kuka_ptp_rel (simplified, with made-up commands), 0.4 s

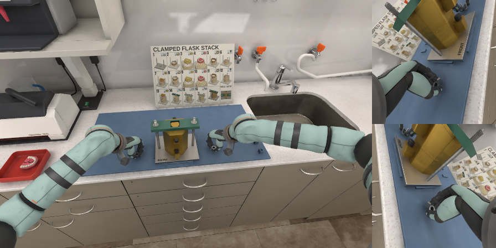R joints 51 62 -67 100 67 -46 41, 504 -221 26, 0 0 -100, 87 49 0, 11, tips 13 28 104, 17 51 105, 4 53 105. L joints 43 29 -41 87 64 -72 27, 532 80 25, 0 0 -100, -77 63 0, 11, tips 13 -28 103, 17 -51 105, 3 -53 105. Torso joints 338. Camera 98 -18 582, 70 -15 -69, -20 -98 1

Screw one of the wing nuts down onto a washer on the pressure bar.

R: PTP_REL {A1 4.74, A2 3.37, A3 -0.95, A4 3.88, A5 4.53, A6 -2.84, A7 2.06}
R: GRIP(0.0)
R: SET_thumb({thumb_x -0.1, thumb_y 1.4, thumb_z -0.7})
L: PTP_REL {A1 2.94, A2 1.52, A3 0.99, A4 3.74, A5 3.83, A6 -5.81, A7 4.56}
L: GRIP(0.0)
SET_torso({t1 -1.0})
